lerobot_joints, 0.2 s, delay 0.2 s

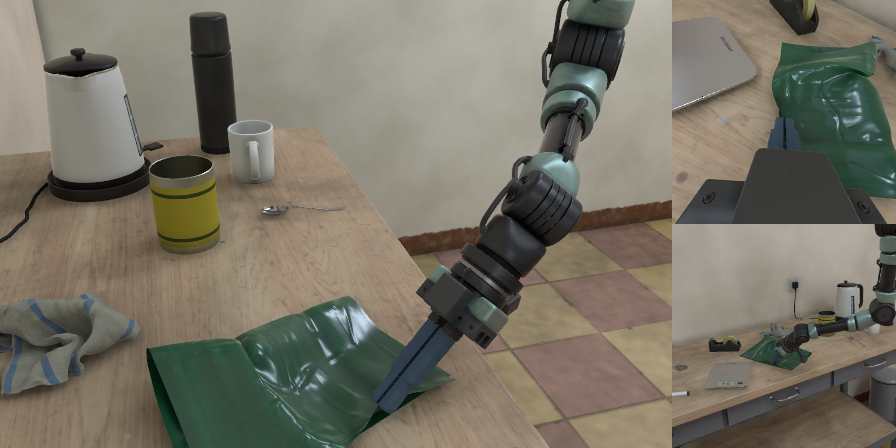R joints 50 8 -122 83 -31 -47 48, 341 359 23, 61 38 -70, 63 -77 13, 2. Torso joints 842. Camera 348 890 490, 7 -89 -46, -100 -8 -1
{"j1.pos": 50.0, "j2.pos": 8.3, "j3.pos": -122.3, "j4.pos": 82.9, "j5.pos": -30.9, "j6.pos": -47.1, "j7.pos": 47.5, "grip.pos": 2, "t1.pos": 841.6}

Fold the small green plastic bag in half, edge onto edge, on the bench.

{"j1.pos": 51.1, "j2.pos": 18.4, "j3.pos": -126.8, "j4.pos": 86.7, "j5.pos": -18.6, "j6.pos": -39.8, "j7.pos": 43.0, "grip.pos": 5, "t1.pos": 842.1}
